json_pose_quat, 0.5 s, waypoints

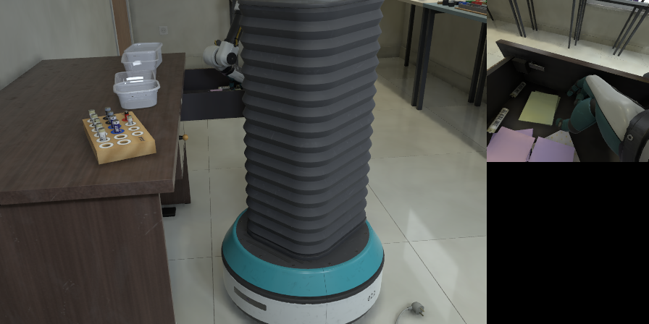R -204 -457 618, -33 -37 -87, -75 66 0, 38, tips 15 10 124, 15 83 125, 7 44 74, -10 40 66, -21 39 59. Base. Camera 1106 797 1141, -65 -63 -42, -68 73 -3
{"arm": {"position": [-0.204, -0.457, 0.618], "rotation": [0.235, 0.396, -0.881, 0.104], "gripper": 0.038, "thumb": [0.015, 0.010, 0.124], "index": [0.015, 0.083, 0.125], "middle": [0.007, 0.044, 0.074], "ring": [-0.010, 0.040, 0.066], "little": [-0.021, 0.039, 0.059]}, "base": [0.000, 0.000, 0.000]}

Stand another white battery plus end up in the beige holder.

{"arm": {"position": [-0.195, -0.464, 0.619], "rotation": [0.236, 0.396, -0.881, 0.106], "gripper": 0.039, "index": [0.015, 0.084, 0.125], "ring": [-0.010, 0.040, 0.065]}}
